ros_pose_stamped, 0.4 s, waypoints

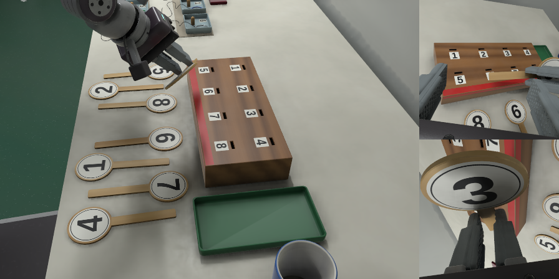R 539 -79 163, 62 29 -73, -77 2 -64, 17. L 511 75 246, 71 -50 -50, -47 -86 19, 94. Camera 459 -718 550, 16 72 -67, 98 -21 0
right_pose: {position: {x: 0.5392, y: -0.0793, z: 0.1632}, orientation: {x: -0.686, y: 0.630, z: -0.139, w: 0.337}}
right_gripper: {position: 0.0166}
left_pose: {position: {x: 0.5115, y: 0.0751, z: 0.2460}, orientation: {x: 0.850, y: -0.167, z: 0.458, w: 0.202}}
left_gripper: {position: 0.0940}

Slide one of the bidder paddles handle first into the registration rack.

right_pose: {position: {x: 0.6095, y: -0.1047, z: 0.1796}, orientation: {x: -0.862, y: 0.359, z: -0.272, w: 0.232}}
right_gripper: {position: 0.0000}
left_pose: {position: {x: 0.5116, y: 0.0752, z: 0.2459}, orientation: {x: 0.849, y: -0.167, z: 0.458, w: 0.202}}
